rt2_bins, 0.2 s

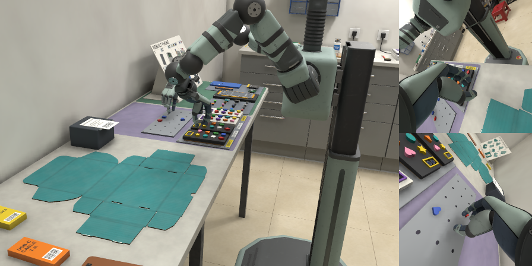R 589 -25 41, -1 0 -100, 14 99 0, 15, tips 12 20 105, 13 59 105, 5 37 62, -8 34 55. L 373 286 115, -1 0 -100, 51 86 0, 21, tips 12 -23 105, 20 -56 105, 5 -56 106, -8 -34 55. Base. Camera 48 1477 557, 25 -90 -36, -96 -28 4

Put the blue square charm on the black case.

0 148 129 120 128 127 147 206 128 128 128 128 128 128 128 128 128 128 128 128 128 128 128 128 128 128 188 128 128 128 128 128 128 128 128 128 128 128 128 128 128 128
